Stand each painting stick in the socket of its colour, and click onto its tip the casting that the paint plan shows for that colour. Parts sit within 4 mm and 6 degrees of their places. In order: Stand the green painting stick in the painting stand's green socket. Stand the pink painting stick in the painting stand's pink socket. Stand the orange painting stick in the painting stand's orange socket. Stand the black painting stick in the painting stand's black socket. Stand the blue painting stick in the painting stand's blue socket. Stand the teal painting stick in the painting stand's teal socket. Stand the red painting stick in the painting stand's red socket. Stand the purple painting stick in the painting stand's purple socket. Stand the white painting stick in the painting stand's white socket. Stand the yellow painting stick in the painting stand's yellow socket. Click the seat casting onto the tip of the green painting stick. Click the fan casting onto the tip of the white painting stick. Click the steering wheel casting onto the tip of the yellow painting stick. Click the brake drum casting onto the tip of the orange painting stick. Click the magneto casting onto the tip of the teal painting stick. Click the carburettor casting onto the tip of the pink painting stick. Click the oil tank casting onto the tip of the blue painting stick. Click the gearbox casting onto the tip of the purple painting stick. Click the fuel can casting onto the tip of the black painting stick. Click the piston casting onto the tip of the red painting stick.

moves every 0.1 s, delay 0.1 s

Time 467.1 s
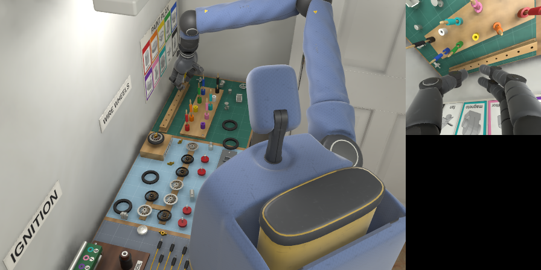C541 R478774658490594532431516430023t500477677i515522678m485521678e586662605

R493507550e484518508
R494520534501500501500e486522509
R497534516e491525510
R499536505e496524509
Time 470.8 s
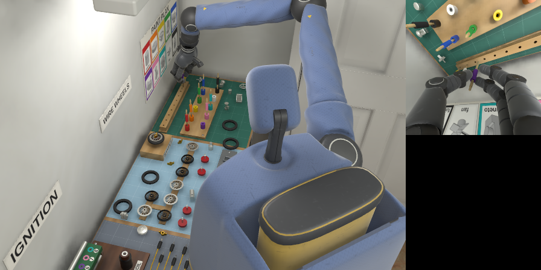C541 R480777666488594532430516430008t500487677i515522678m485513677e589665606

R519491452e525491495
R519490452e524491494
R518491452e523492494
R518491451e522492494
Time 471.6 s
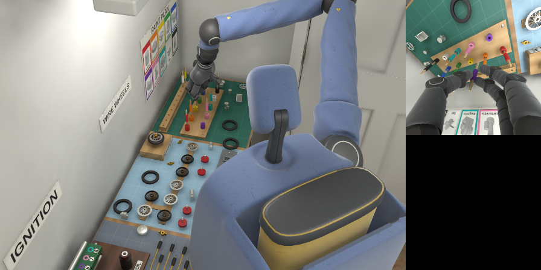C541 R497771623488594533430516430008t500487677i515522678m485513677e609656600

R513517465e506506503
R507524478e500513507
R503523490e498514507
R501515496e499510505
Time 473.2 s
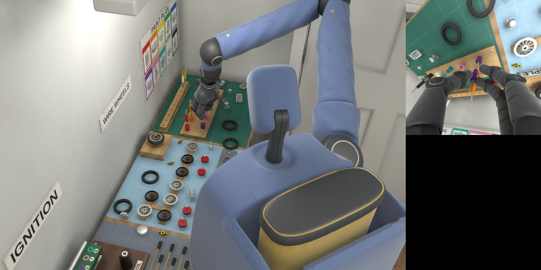C541 R500784616493594533431520430008t500487677i515522678m485513677e603659603

hold
hold
hold
R500503499
R500508499
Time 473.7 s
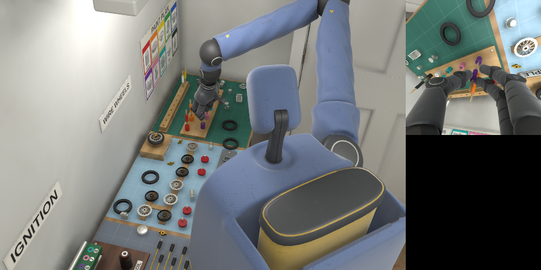C541 R500785616493594533431520430008t500487677i515522678m485513677e602660603

R499510499
R499509498
R500505498
hold
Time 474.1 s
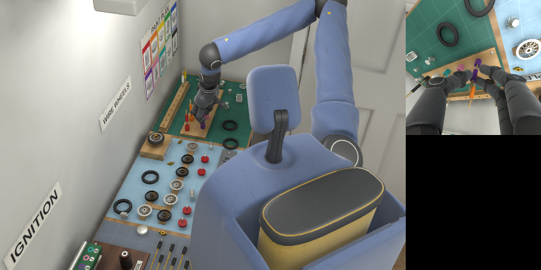C541 R500790616493594533431520430008t500487677i515522678m485513677e601663604

hold
hold
Rt500499500m500500501
Rt500499500m500500501
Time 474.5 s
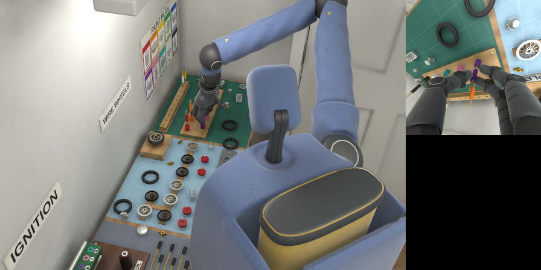C541 R500789616493594533431520430010t500486677i515522678m485514678e601663604

Ri500501500m500501500
Rt500499500i500503500m500501499
Rt500497500i500504500m500503499
Rt500496500i500505500m500504500
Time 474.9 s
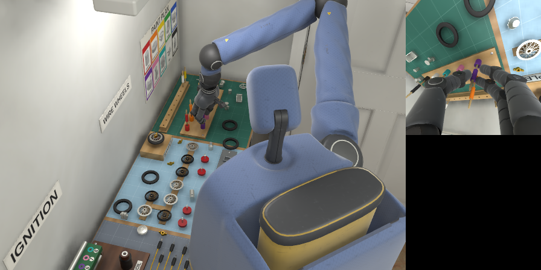C541 R500789616493594533431520430013t500484677i515524678m485515678e601663604

Rt500493500i500503500m500506500
R499497499i500499500e500498499
R499486499i500496500m500503500
R499473499i500495500
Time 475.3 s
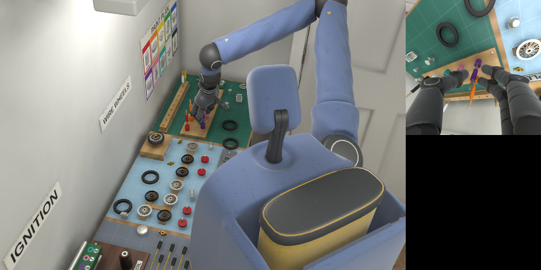C541 R500787616493594533431520430023t500478677i515525678m485521678e602661603

R499462503
R496459510e509483490
R491472525e502492495
R485489540500500500500e496504503
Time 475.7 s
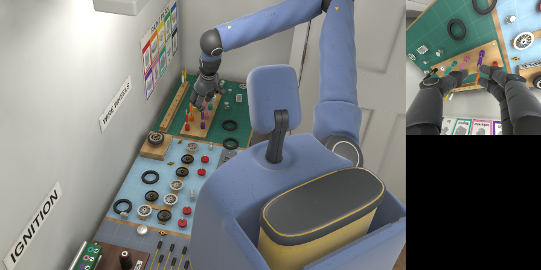C541 R498773621493594533431520430022t500477677i515521678m485521678e605654600

R484501548500500501500e493513508
R484503550e491514509
R485503548501500502500e489514508
R484503547e487513508
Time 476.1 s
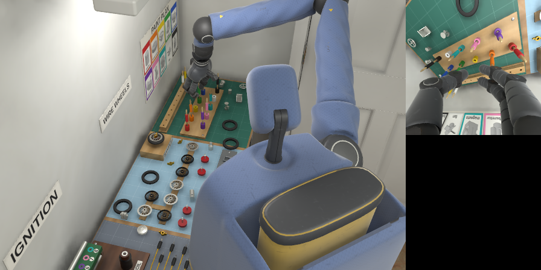C541 R490774645492594532431518430022t500477677i515521678m485521678e600659602

R484504547501500501500e484515509
R484504548501500501500e482516509
R484504549501500502500e481515508
R484503549e479515507
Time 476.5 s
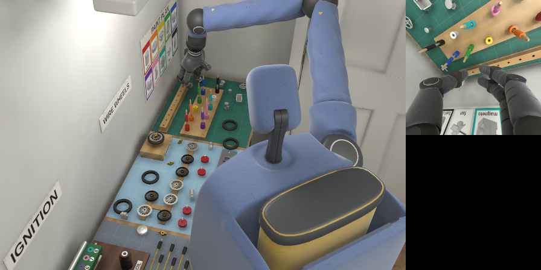C541 R483776667490594532431516430022t500477677i515521678m485521678e592664605

R484503548501500502500e475517508
R485506545e475518507
R489516533e479520508
R493526519e486522508
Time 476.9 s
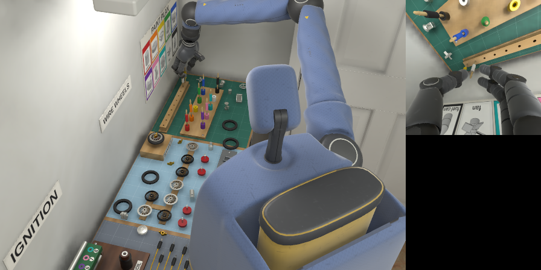C541 R478782684489594531431515430022t500477677i515521678m485521678e582670608

R497528508
R499525501
R500514498
hold
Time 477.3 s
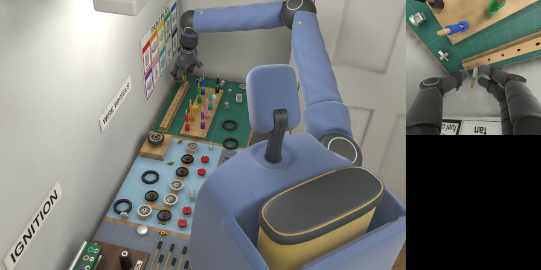C541 R477791685489594532430516430022t500477677i515521678m485521678e580676610

hold
Rt500509500m500492501
hold
Rm500493500
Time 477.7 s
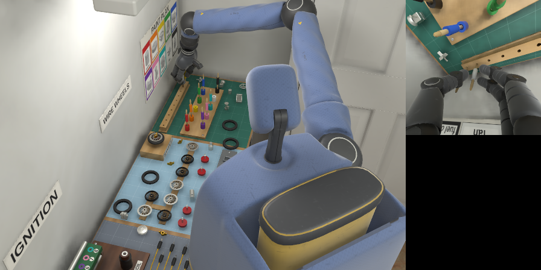C541 R477791685489594532430516430011t500485677i515521678m485515679e580676610

hold
Rm500497499
Rt500501499m500496499
Rm500494498
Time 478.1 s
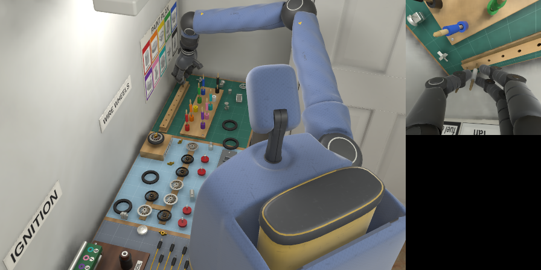C541 R477791685489594532430516430010t500486677i515521678m485514679e580676610

Rt500502498m500494498
Rm500494497
Rt500503498
hold
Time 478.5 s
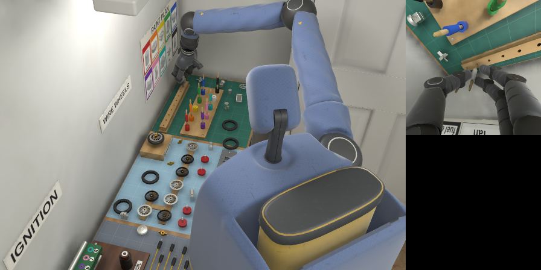C541 R477791685489594532430516430009t500485676i515521678m485512678e580676610

hold
R500488498
R500478498
R503472496500499500500
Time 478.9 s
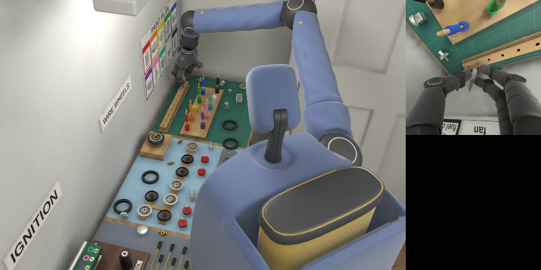C541 R477787685489594532430516430009t500485676i515521678m485512677e581674610

R507473494500498500500e509488496
R513479491500492500500e521489496
R519487486500486500500e532492497
R525491483500483500500e539495497
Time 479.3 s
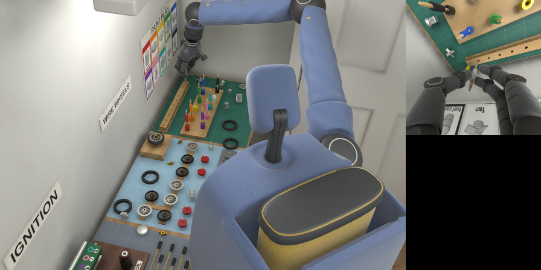C541 R483778681485594531439516422009t500485676i515521678m485512677e591668607

R526491482500482500500e541497496
R526492481499483500500e542503497
R526492481499483500500e544512499
R526493483499482500500e542513498
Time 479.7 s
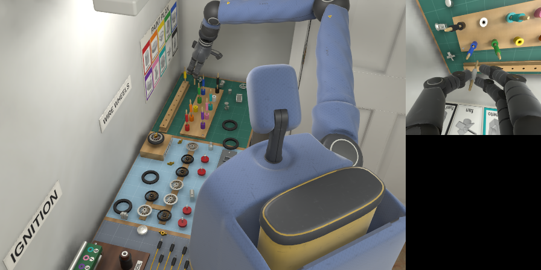C541 R494775674477594526461516409009t500485676i515521678m485512677e610668606

R526494484499482500500
R527494485500483500500
R529495485500483500500
R528500488499484500500e533513495
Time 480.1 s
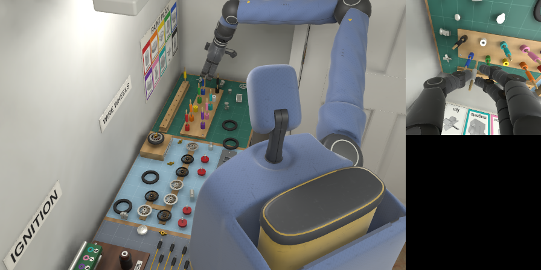C541 R506773668471594520486516402009t500485676i515521678m485512677e627670602

R524507491499485500500e528522499
R516516496499491499500e517523503
R508519497e507517504
R502512498e502507502
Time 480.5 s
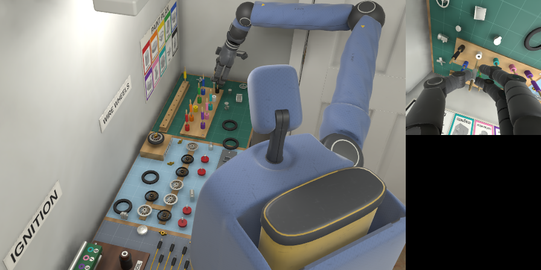C541 R514780665469594514500515401009t500485676i515521678m485512677e635677603

R500503498
hold
hold
R499501499501500500500
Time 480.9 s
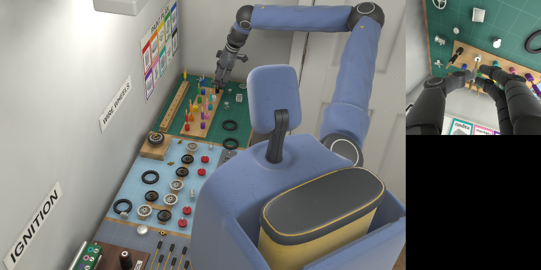C541 R514781665470594514500515401009t500485676i515521678m485512677e635677603

R498504498502500499500
R498505498
R498503498
R500503499
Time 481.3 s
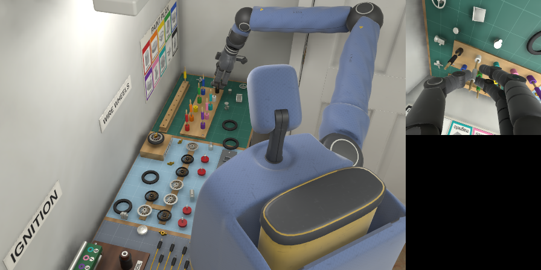C541 R514783665470594516500517401009t500485676i515521678m485512677e634678603

R500503499
hold
hold
hold
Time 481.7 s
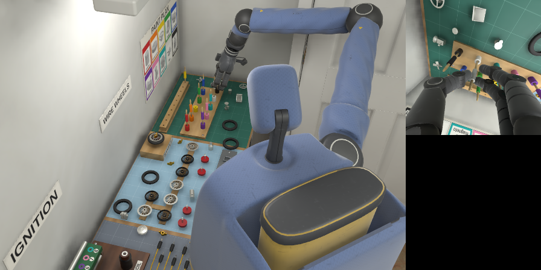C541 R514784665470594516500517401009t500485676i515521678m485512677e634679603

R500503498
R500508498
R500510499
R499509499
hold
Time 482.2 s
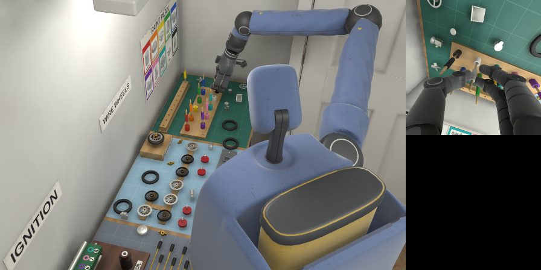C541 R514789665470594516500517401009t500485676i515521678m485512677e634681604

R500500498
hold
hold
R499498499t500500501m500501501
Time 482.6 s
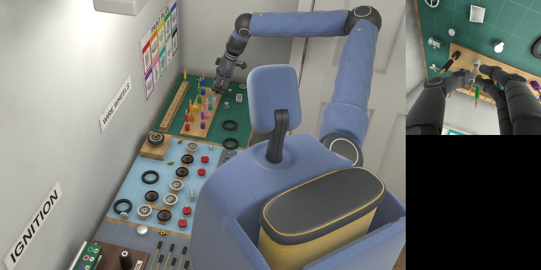C541 R514789665470594516500517401009t500485676i515521678m485512677e634681604

Rm500500501
Rt500499500i500501500m500501500
Rt500498499i500503500m500501499
Rt500497499i500504500m500503499
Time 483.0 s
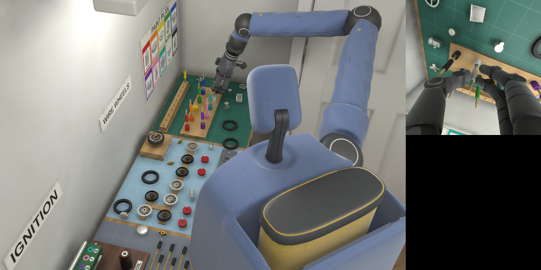C541 R514789665470594516500517401011t500484676i515522678m485513678e634681604

Rt500496500m500504500
Rt500496500i500501500m500506500
R500496499t500496500i500497500m500505500
R500486499t500497500m500504500
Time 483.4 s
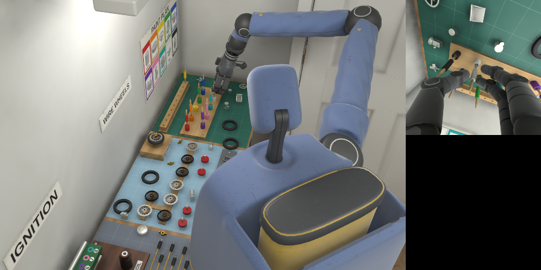C541 R514789665470594516500517401019t500480676i515525678m485518678e634681604

R499474499
R496462501t500499501e496484496
R493459504500501500500e491480496
R487470509500507500500m500501500
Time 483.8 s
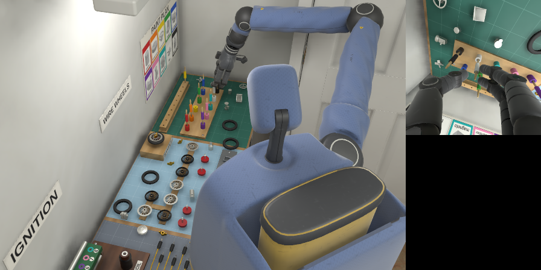C541 R513777666470594516500517401022t500477676i515522678m485521678e633674602

R482486514500514500500
R476497518500517500500
R474500520500518500500
R473501520500518500500
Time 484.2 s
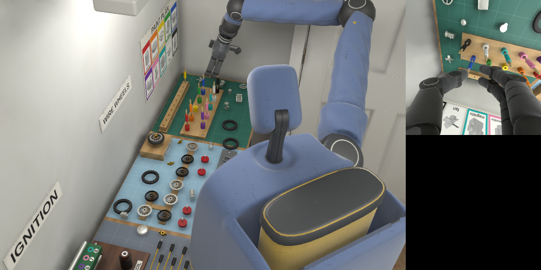C541 R503772674474594522477516404022t500477677i515522678m485522678e621673605

R473500520501518500500
R473501520501518500500e457503509
R472500520501518500500e456502507
R472501520501517500500e455506507
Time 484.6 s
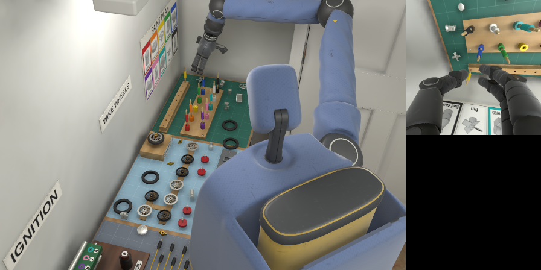C541 R493773683480594527455515412022t500477677i515522678m485522678e602673609

R473501520501517501500e455507506
R476504519501517501500e457510505
R479509516501515500500
R486521509501509500500
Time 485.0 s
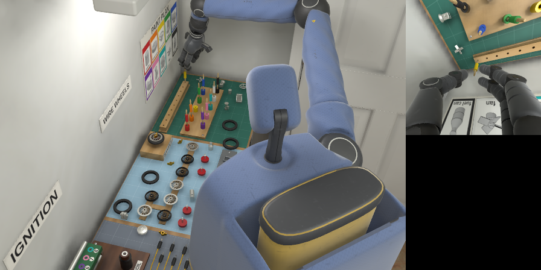C541 R482775692487594531434515426022t500477677i515522678m485522678e584676610

R494532503
R500533500
R500526499
R499513498
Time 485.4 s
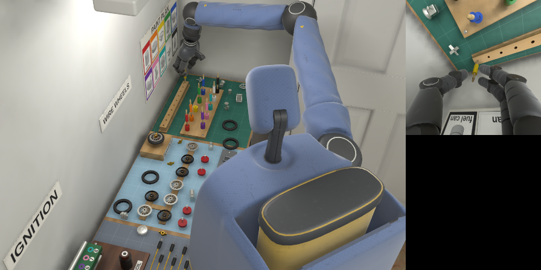C541 R480788694488594532430515430022t500477677i515522678m485522678e582684613

hold
R500498498
hold
hold
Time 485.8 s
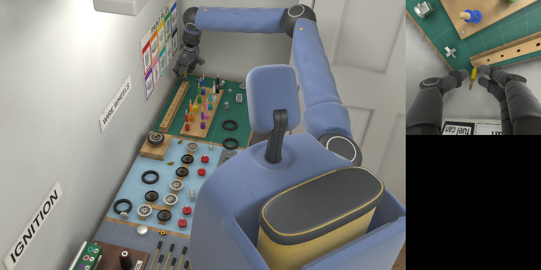C541 R479791694488594532430515430022t500477677i515522678m485522678e582685613

hold
Rt500509500m500491500
hold
hold
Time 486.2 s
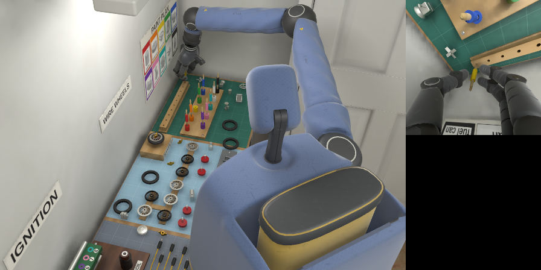C541 R480791694488594532431515430013t500483677i515522678m485516678e582685613

hold
Rm500497500
Rt500502499m500496500
Rm500495500
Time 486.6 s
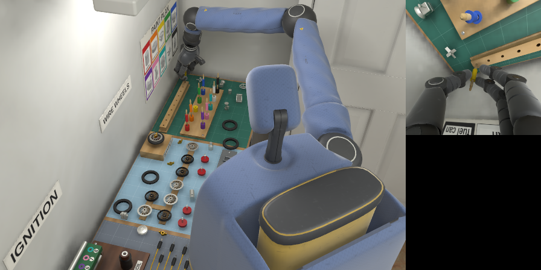C541 R480791694488594532431515430010t500486677i515522678m485513679e582685613

Rt500503498m500495499
Rm500495498
Rm500496497
hold
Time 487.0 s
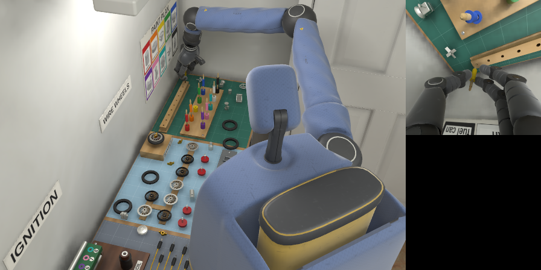C541 R480791694488594532431515430009t500486676i515522678m485512678e582685613

hold
R500487499e496495499
R499476498e496489497
R498471492500502500500
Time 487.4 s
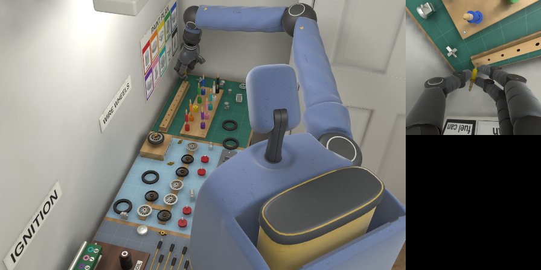C541 R480786694488594532430515430009t500486676i515522678m485512678e582682612

R497475484500504500500
R494482470500509500500
R493491456500514499500
R490495448500516499500e489493497
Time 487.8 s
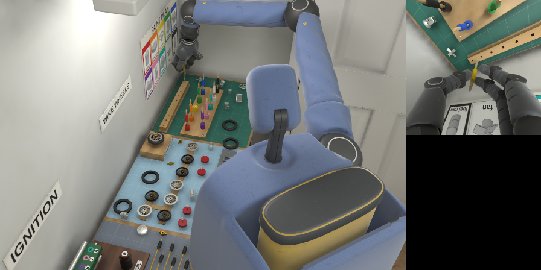C541 R478779682492594534422515439009t500486676i515522678m485512678e582677611

R490495446500517500500e483483493
R490496446500517500500e479478490
R492496447499517499500e476476488
R501497451499518499500e480474487
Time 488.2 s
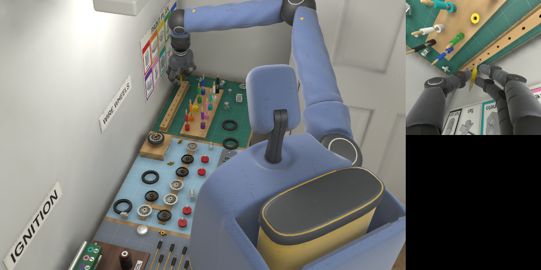C541 R474777657502594535408515463009t500486676i515522678m485512678e575667606

R513497457499518499500e488471485
R528498468499518500500e504479490
R538500479499517500500e517492498
R533507488499512500500
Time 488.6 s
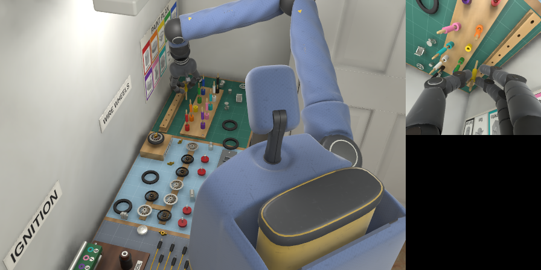C541 R487778645510594534402515487009t500486676i515522678m485512678e577658602

R520512494499506499500
R508509497499503499500
hold
hold
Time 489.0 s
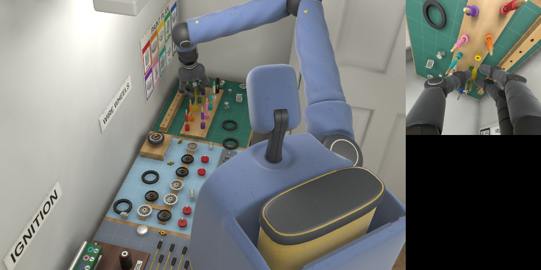C541 R490781644511594532402515491009t500486676i515522678m485512678e580659603

hold
hold
hold
R500499499
